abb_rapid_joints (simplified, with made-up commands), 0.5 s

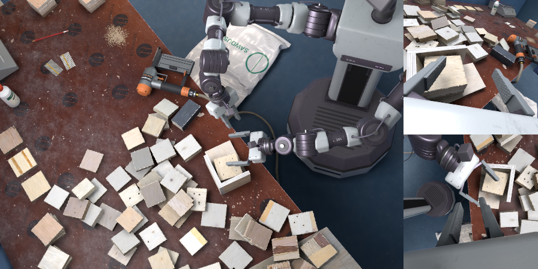R joints 136 69 -122 95 -78 32 -123, 483 -396 253, 20 38 -90, 89 -46 0, 34. L joints 67 -17 -79 54 -26 -5 -118, 542 -394 123, 20 -88 -42, -97 -22 0, 104. Torso joints 603. Camera 1135 -99 1912, -32 -22 -92, -33 94 -11
T_ROB_R: MoveAbsJ [135.7,68.6,-122.1,95.1,-78.1,31.7,-123.3], v10, fine, tool0;
T_ROB_R: g_MoveTo 34.3;
T_ROB_L: MoveAbsJ [67.5,-17.1,-79.5,54.0,-26.1,-4.9,-118.2], v10, fine, tool0;
T_ROB_L: g_MoveTo 104.0;
Set_torso [603.0];

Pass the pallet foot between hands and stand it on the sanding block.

T_ROB_R: MoveAbsJ [135.8,68.3,-122.2,94.9,-78.5,31.7,-123.3], v10, fine, tool0;
T_ROB_R: g_MoveTo 74.3;
T_ROB_L: MoveAbsJ [65.9,-18.2,-80.5,51.8,-24.0,-5.4,-119.0], v20, fine, tool0;
